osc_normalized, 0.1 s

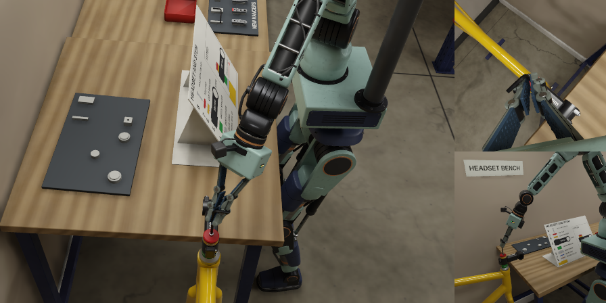R 347 501 241, 32 40 -86, 78 -62 0, 4. Base. Camera 427 1128 1167, -9 -65 -75, -100 5 8

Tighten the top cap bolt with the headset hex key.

[0.001, -0.001, 0.025, 0.002, 0.002, 0.007, 1.00, 0.000, 0.000, 0.000]
